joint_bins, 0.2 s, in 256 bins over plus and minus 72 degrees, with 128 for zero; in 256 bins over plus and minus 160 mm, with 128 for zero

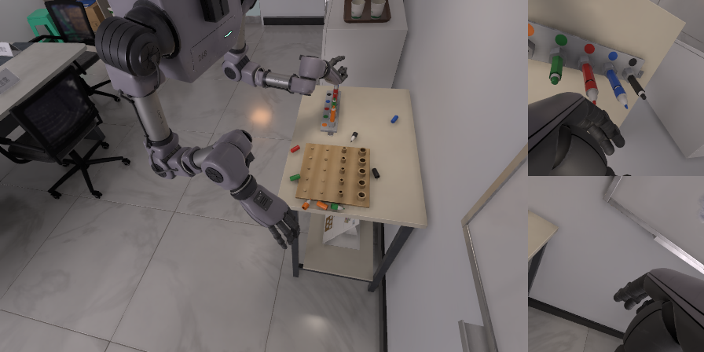R joints -11 4 136 2 -88 2, 380 -280 208, 0 0 -100, 100 0 0, 96, tips 15 -12 123, 26 105 124, 5 106 125, -16 106 122, -40 102 103. L joints -23 7 117 -51 -76 -97, 299 481 223, 31 94 11, -12 -8 99, 31, tips 15 -24 124, 23 -70 125, 5 -70 125, -11 -40 66, -27 -38 59. Torso joints 519. Base. Camera 588 -587 849, -37 52 -77, 87 47 -10

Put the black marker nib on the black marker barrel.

128 128 128 128 128 128 255 128 128 128 128 128 128 128 128 128 128 128 128 128 128 128 134 123 130 138 125 145 83 128 128 128 128 128 128 128 128 128 128 128 128 128 128 128 128 128 128 128
